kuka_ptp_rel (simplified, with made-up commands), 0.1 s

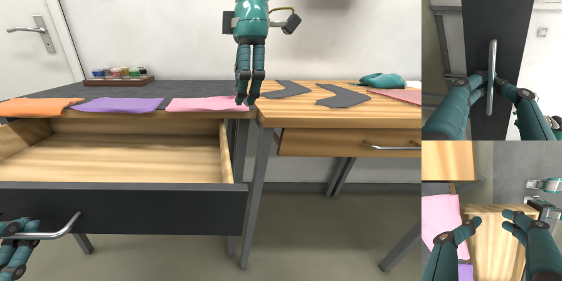R joints 105 45 -67 91 -93 94 66, 533 -65 866, 1 1 -100, -100 -4 -1, 35, tips 0 -27 146, 12 26 147, -12 26 147. L joints -22 15 -9 121 -136 -16 -35, 341 276 716, 100 1 -8, 8 0 100, 0, tips 0 3 143, 12 0 145, -12 -1 144. Torso joints 393. Base. Head 0 29. Camera 189 0 944, 88 0 -48, 0 -100 0

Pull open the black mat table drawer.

R: GRIP(35.4)
L: PTP_REL {A1 -0.37, A2 0.27, A3 -0.23, A4 0.05, A5 -0.06, A6 -0.47, A7 0.12}
